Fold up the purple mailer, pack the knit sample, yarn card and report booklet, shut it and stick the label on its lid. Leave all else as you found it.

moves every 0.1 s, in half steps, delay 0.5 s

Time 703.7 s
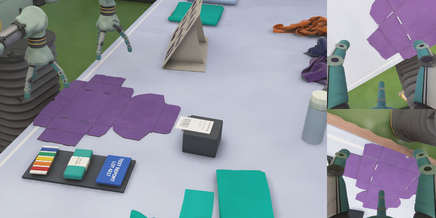C530 R399680593500600500540500592142t500418647i571541647m429541647e352638544 L449675664500600500460500408142t500582647i571459647m429459647e450623734

R498498502 L498498502
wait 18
R498492502 L498492502
R498480502e502482500 L498480502e500484498
R498462502e502466502 L498462502e500466498
R500444502e504450502 L498444502e500450496
R498436502e504444502 L498436502e500444496
R498438502e504444502 L498440502e500446496
R498444502e502448500 L500446500e500450496
R500452500e502454500 L498452500e500456496
R500456500e502458500 L498456502e500458498
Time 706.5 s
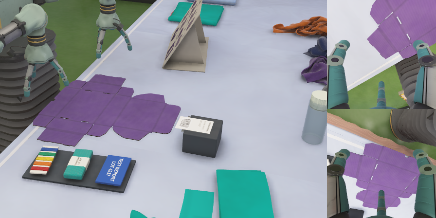C530 R399676593500600500540500592142t500418647i571541647m429541647e352632544 L449671664500600500460500408142t500582647i571459647m429459647e450618734

R498460502e502462500 L498460502e502462498
R498470502e502470500 L498472502e502470498
L498484502
R498496502
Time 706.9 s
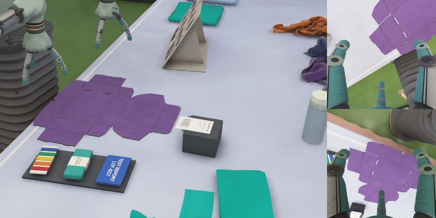C530 R399665593500600500540500592142t500418647i571541647m429541647e352623544 L449661664500600500460500408142t500582647i571459647m429459647e450608734

hold
hold
hold
hold
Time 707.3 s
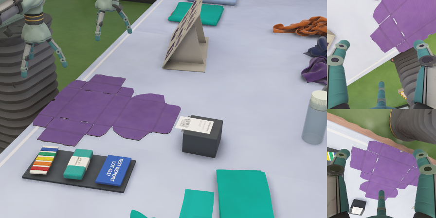C530 R399659593500600500540500592142t500418647i571541647m429541647e352617544 L449655664500600500460500408142t500582647i571459647m429459647e450602734

R512504496502470498500t500508500i493496500m507496500 L492512510496472502500t500492500i493504500m507504500
R530512488506442496500t500512500i490494500m510494500 L486530520494446502500t500488500i489506500m511506500
R550526481508420494500t500511500i490494500m510494500 L480554530492426504500t500489500i490506500m510506500
R562534477508416492500t500509499i491495499m509495499 L475568534492422506500t500491500i491505500m509505500
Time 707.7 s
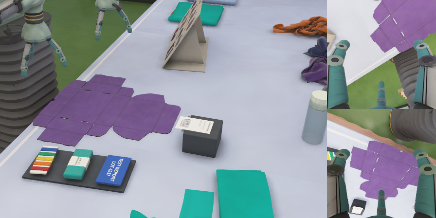C530 R399659593500600500540500592142t500418647i571541647m429541647e352617544 L449655664500600500460500408142t500582647i571459647m429459647e450603734

R570544473506416490500t500506500i491495500m509495500 L473580536494420508500t500494500i490506500m510506500
R577548469506416490500t500505500i490495500m509495500 L471586538494420510500t500495500i490506500m510506500
R579552467504416488500t500505500i490494500m510494500 L471586538494422510500t500495500i491505500m509505500
R581554467504416486500t500507500i490494500m510494500 L471584538494422510500t500493500i490506500m510506500e481596550
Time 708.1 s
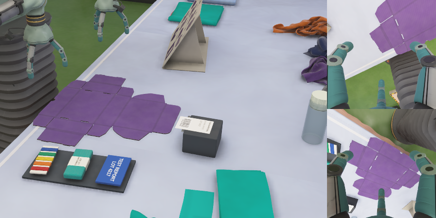C530 R404661591501600503513497599126t500429647i561535647m439535647e352617544 L447659666499600497485497401126t500571647i561465647m439465647e451608738

R581554467504416484500t500508500i490494500m510494500 L475576534496422510500t500492500i490506500m510506500
R581554467504416484500t500508500i490494499m510494499 L480562528496426512500t500492500i490506500m510506500
R581556467502416484500t500508500i490494496m510494496 L486540518498448508500t500492500i490506496m510506496
R579556469502416482500t500508500i490494492m510494492 L492516508498474504500t500492499i490506491m510506491
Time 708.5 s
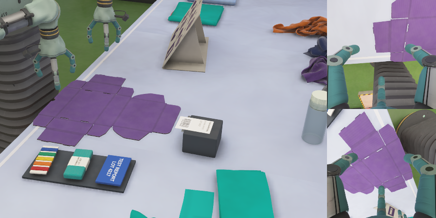C530 R417670586503600509462493592105t500436647i551530647m449530647e355620545 L443675673496600492533494406105t500564647i551471647m449471647e450624747

R575552469502416480500t500509500i488493487m512494487 Lt500491500i490506488m510506488
R570548471502418478500t500510497m509495489 Lt500490497i492505489m508505489
R560542475500418478500t500512492i497498494m503498494 Lt500488493i496502494m504502494
R548534481500422478500t500512489i499499498m501499498 Lt500488489i497501497m503501497
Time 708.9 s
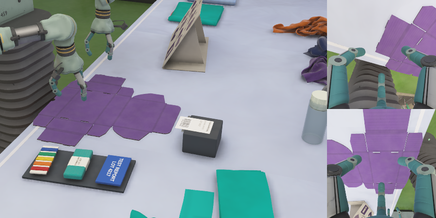C530 R432680580505599514421495561080t500446647i539522646m461522646e362623548 L439687677494599487571495429081t500555647i539477646m461477646e446637754

R528518488500446484500t500511490i500500499 Lt500489490i500500499m500500499
R510506496500472492500t500510497i492495496m508495496 Lt500489497i492505496m508505496
Rt500498503i499500500m501500500 Lt500502503i499500500m501500500
Rt500499500 Lt500501499
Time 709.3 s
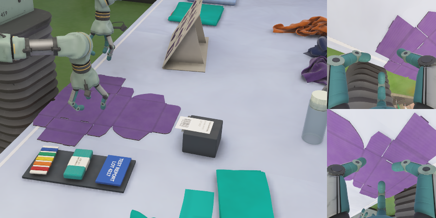C530 R445690575508598520401505514054t500458644i527516633m473516633e370627554 L439687678495599487573495432055t500542644i528484634m472484634e446638755

Rt500502497i498499500m502499500 Lt500498496i498501499m502501499
Rt500502496i502501501m498501501 Lt500499497i502499501m498499501
Rt500501497i502501500 Lt500499497
hold
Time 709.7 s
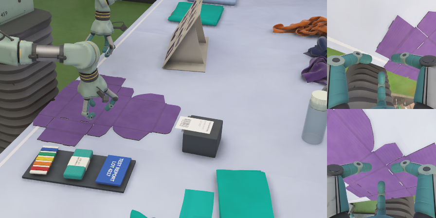C530 R449693573509597522401512490040t500469637i523513631m476513631e373628556 L439687678495599487573495432040t500530637i524487631m476487631e446638755

R496494502 L498496502
Rm499500500 Li501500500
hold
hold
B500499501
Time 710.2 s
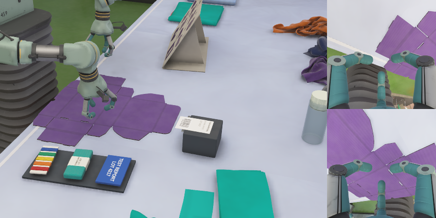C530 R449693573509597522401512490044t500469634i526515633m474515633e373628556 L439687678495599487573495432045t500531634i526485633m474485633e446638755

B497491506
B492478516
L492496496 B487463528
B484452535
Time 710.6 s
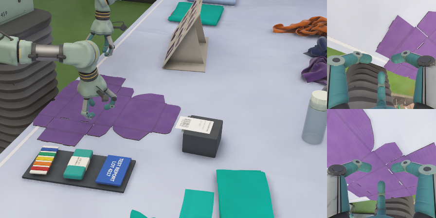C530 R449692573509597522401512490046t500469633i527516633m473515633e373628556 L439687678495599487573495431046t500531633i527485633m474485633e446638755

B483447538
B483449536
B486458531
B491472521
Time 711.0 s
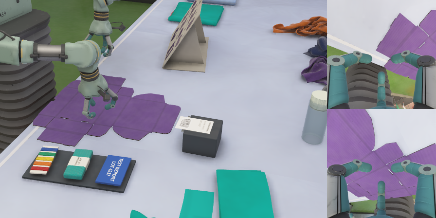C530 R449692573508597522402511485046t500469633i527516633m473515633e372628551 L434687677495599486576495435046t500531633i527485633m474485633e437638753

hold
hold
hold
hold
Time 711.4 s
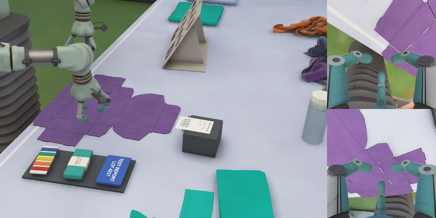C530 R443692567506597524404512476046t500469633i527516633m473515633e371628541 L418686669497599487582495443046t500531633i527485633m474485633e415638748

hold
hold
hold
hold
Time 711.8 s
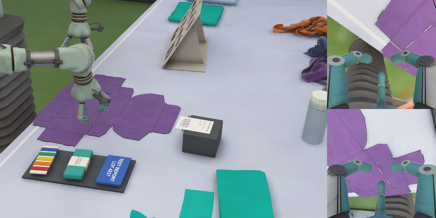C530 R445692569505597523404512474046t500469633i527516633m473515633e372628540 L418687670496599486583495444046t500531633i527485633m474485633e412638747

hold
hold
hold
hold
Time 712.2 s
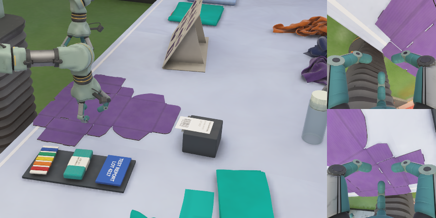C530 R444692568506597524404512474046t500469633i527516633m473515633e371628539 L417687669497599486583495444046t500531633i527485633m474485633e412638747

R498526498 L498522500
R500556498 L502548502
R500578500 L502566502
R500574502 L502562502
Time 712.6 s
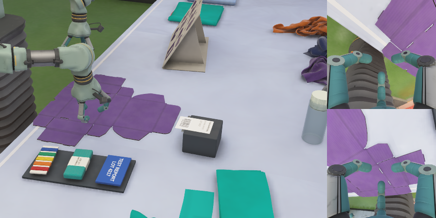C530 R444692568506597523404512474046t500469633i527516633m473515633e372628539 L418687670497599486583495444046t500531633i527485633m474485633e412638747

R498560504 L498540500
R496542506 L498518500
R498522510
R502508518
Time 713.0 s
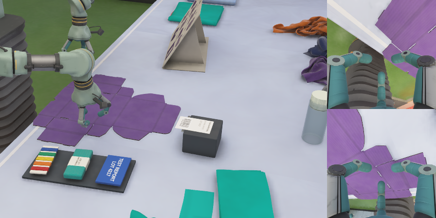C530 R444700568506597524404512474046t500469633i527516633m473515633e372633540 L418694670496599486583495444046t500531633i527485633m474485633e411642747

R507500534
R509498548
R511496558
R511494556
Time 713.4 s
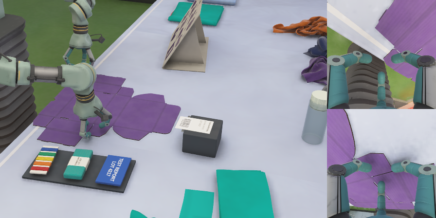C530 R444710569506597524404512474046t500469633i527516633m473515633e372638542 L418699670497599486583495444046t500531633i527485633m474485633e410645747

R507476536
R500456516500502500500i499499500
R494440522494510502500i498499500
R489440544486518506500i499500500
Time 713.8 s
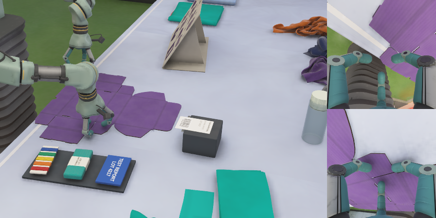C530 R446710576506597523404512474047t500469633i528516632m473515633e375638546 L418699670497599486583495444046t500531633i527485633m474485633e410645747

R487448578478524510500
R484456596474528512500
R484466596474530512500
R487474580476528508500
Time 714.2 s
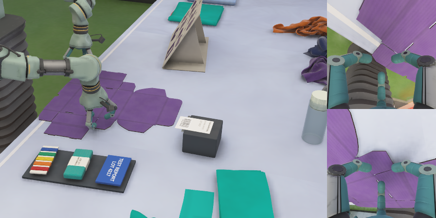C530 R447704581506597522404511476046t500469633i527515633m473515633e377635547 L418699670497599486583495444046t500531633i527485633m474485633e410645747

R489484550484518506500
hold
R496494504498502500500
hold
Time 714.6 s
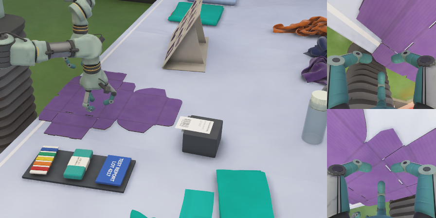C530 R445696595502600507400503491046t500469633i526516633m473515633e383628555 L418699670497599486583495444046t500531633i527485633m474485633e410645747

R498498498
Rt500498502i505502504m496503504
R498504498t500493509i512507514m489507514 L496502500
R496510500t500482513i516509513m485509512 L494506498
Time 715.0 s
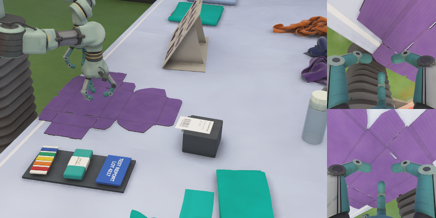C530 R444695602500600500400500499046t500469633i526516633m473515633e387625561 L418699670497599486583495444046t500531633i527485633m474485633e410645747

R496516500500498500500i513507509m487507509 L492510498500498500500
R496516500 L492512496
R498516498500498500500 L492512496
R498516498 L492512496500498500500
